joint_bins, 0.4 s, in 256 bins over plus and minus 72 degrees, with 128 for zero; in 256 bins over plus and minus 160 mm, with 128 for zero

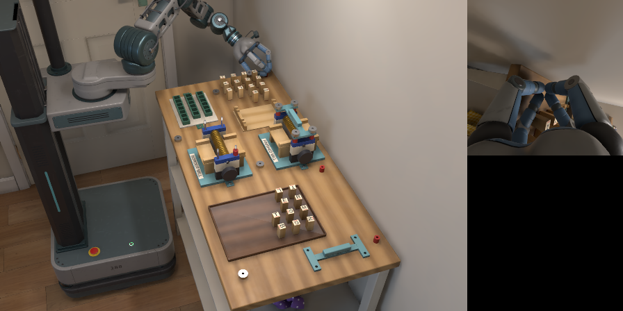R joints 9 -54 63 83 66 19 112, 713 51 35, 57 -65 -50, -38 -75 55, 7, tips 0 -14 154, 12 0 153, 0 12 153, -16 0 155. Torso joints 589. Base. Camera 154 -1562 1141, 19 71 -68, 97 -25 0

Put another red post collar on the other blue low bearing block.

128 128 128 128 128 128 128 65 128 114 131 142 128 131 128 142 131 113 128 132 128 128 128 128
